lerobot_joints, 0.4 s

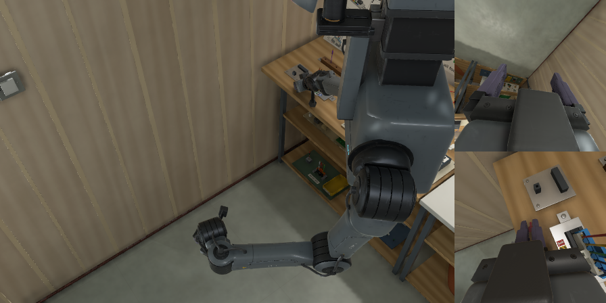R joints -7 18 60 48 -11 -14 14, 201 -785 20, 35 -62 -71, -87 -49 0, 11. L joints 6 -8 7 85 -69 -81 128, 446 103 136, 10 -28 -95, 90 -39 21, 94. Torso joints 619. Base. Camera 236 834 1496, 12 -63 -76, -99 -12 -6
{"right_j1.pos": -7.3, "right_j2.pos": 18.3, "right_j3.pos": 59.8, "right_j4.pos": 48.2, "right_j5.pos": -11.0, "right_j6.pos": -14.2, "right_j7.pos": 13.8, "right_grip.pos": 12, "left_j1.pos": 6.3, "left_j2.pos": -7.9, "left_j3.pos": 7.1, "left_j4.pos": 85.4, "left_j5.pos": -69.2, "left_j6.pos": -81.0, "left_j7.pos": 127.7, "left_grip.pos": 100, "t1.pos": 618.9, "forward.pos": 0.0, "left.pos": 0.0, "turn_left.pos": 0.0}

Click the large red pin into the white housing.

{"right_j1.pos": -10.0, "right_j2.pos": 16.3, "right_j3.pos": 59.0, "right_j4.pos": 56.4, "right_j5.pos": -10.5, "right_j6.pos": -19.9, "right_j7.pos": 13.5, "right_grip.pos": 0, "left_j1.pos": 6.3, "left_j2.pos": -7.9, "left_j3.pos": 7.0, "left_j4.pos": 85.3, "left_j5.pos": -69.2, "left_j6.pos": -81.0, "left_j7.pos": 127.7, "left_grip.pos": 100, "t1.pos": 618.9, "forward.pos": -0.2, "left.pos": -0.2, "turn_left.pos": 0.0}
